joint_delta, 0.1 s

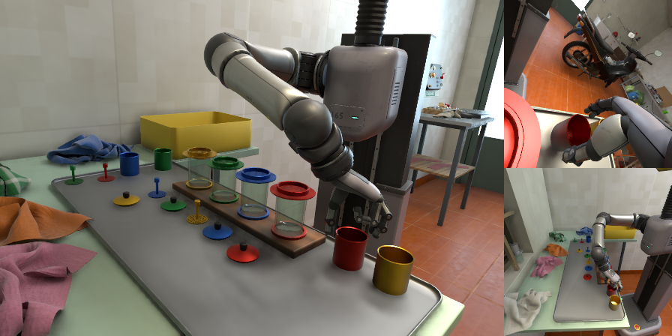R joints 98 11 69 86 -42 -55 -74, 391 135 69, 0 0 -100, -63 78 0, 64, tips 13 1 105, 20 77 106, 6 78 105, -8 34 55. Torso joints 752. Base. Camera 910 288 327, -78 -55 -30, -59 81 6

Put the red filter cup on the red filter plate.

R480493490488492512488484t500509500i500491500m500488500r500500499 T499 B500500500
